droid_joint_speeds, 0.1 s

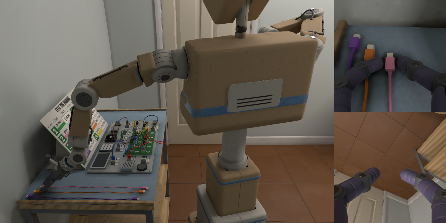R joints 111 43 -112 136 -72 -5 76, 321 -253 231, 17 4 -98, -26 97 0, 26, tips 0 -21 146, 0 21 147. L joints 34 76 -122 68 -1 -40 -93, 110 812 16, 12 76 -64, 99 -15 0, 18, tips 0 18 146, 0 -17 147. Torso joints 659. Base. Camera -842 430 772, 88 -16 -45, -20 -98 -5

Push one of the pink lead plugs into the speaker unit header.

[0.00, 0.00, 0.00, 0.00, 0.00, 0.00, 0.00, 0.80, 0.000, 0.000, 0.000, 0.000, 0.000, 0.000, -0.02, 0.00, -0.03, 0.02, 0.07, -0.02, -0.04, 0.86, 0.000, 0.000, 0.000, 0.000, 0.000, 0.000, 0.000, 0.000, 0.000, 0.00]
